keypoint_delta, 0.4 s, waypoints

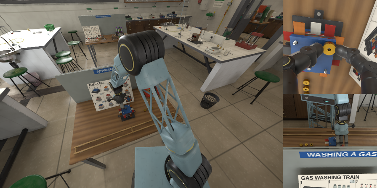R -195 749 549, -1 100 1, -43 -1 90, 21, tips 0 -24 176, 30 123 158, 0 20 177, -30 124 158. Camera 1643, 0 73 69, 100 0 0

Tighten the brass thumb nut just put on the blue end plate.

R500500501474500517524501481t500525490i500487510m500466483r500487510
